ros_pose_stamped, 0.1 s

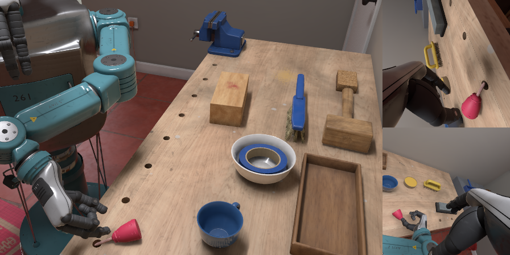R 540 -10 1245, 0 0 -100, 100 0 0, 96, tips 15 -12 123, 21 106 124, 4 106 125. L 660 48 952, 12 75 -65, -99 16 0, 20, tips 15 -22 124, 15 -71 126, 7 -44 75. Camera 1122 6 1477, -73 36 -59, 44 90 0
right_pose: {position: {x: 0.5401, y: -0.0098, z: 1.2453}, orientation: {x: -0.707, y: -0.707, z: 0.000, w: 0.000}}
right_gripper: {position: 0.0960}
right_thumb: {thumb_x: 0.0150, thumb_y: -0.0120, thumb_z: 0.1231}
right_index: {index_x: 0.0212, index_y: 0.1056, index_z: 0.1243}
right_middle: {middle_x: 0.0040, middle_y: 0.1063, middle_z: 0.1253}
left_pose: {position: {x: 0.6605, y: 0.0477, z: 0.9522}, orientation: {x: -0.590, y: 0.690, z: 0.271, w: 0.320}}
left_gripper: {position: 0.0203}
left_thumb: {thumb_x: 0.0149, thumb_y: -0.0222, thumb_z: 0.1242}
left_index: {index_x: 0.0153, index_y: -0.0715, index_z: 0.1257}
left_middle: {middle_x: 0.0065, middle_y: -0.0435, middle_z: 0.0746}

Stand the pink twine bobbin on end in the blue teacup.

right_pose: {position: {x: 0.5399, y: -0.0092, z: 1.2458}, orientation: {x: -0.707, y: -0.707, z: 0.000, w: 0.000}}
left_pose: {position: {x: 0.6598, y: 0.0472, z: 0.9410}, orientation: {x: -0.586, y: 0.685, z: 0.280, w: 0.328}}
left_gripper: {position: 0.0198}
left_thumb: {thumb_x: 0.0150, thumb_y: -0.0222, thumb_z: 0.1243}
left_index: {index_x: 0.0153, index_y: -0.0716, index_z: 0.1257}
